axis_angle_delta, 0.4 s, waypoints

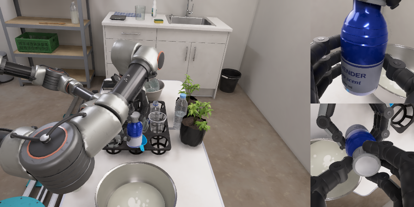R 571 -321 295, 13 6 -99, 95 28 14, 29, tips 0 -19 144, 23 10 144, 0 28 146, -23 9 144. L 574 -312 211, 36 -93 0, -93 -36 1, 48, tips 0 33 144, 23 -32 147, 0 -32 147, -23 -33 147. Base. Camera 281 -874 741, 48 70 -53, 85 -53 6

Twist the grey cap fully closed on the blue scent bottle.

right position: 0.0 0.1 -0.4; rotation: -0.40 0.92 -0.01 7.6; gripper: 1.5; thumb: 0.0 2.8 -1.5; index: 0.0 -0.9 -0.4; middle: 0.0 -3.6 -1.6; ring: 0.0 0.2 0.1
left position: -0.1 0.0 0.1; rotation: 0.27 -0.93 -0.25 0.4; gripper: 3.3; thumb: 0.0 -3.6 -1.4; index: 0.0 2.2 -0.6; middle: 0.0 2.1 -0.5; ring: 0.0 2.2 -0.6
base: 0.0 0.0 0.0
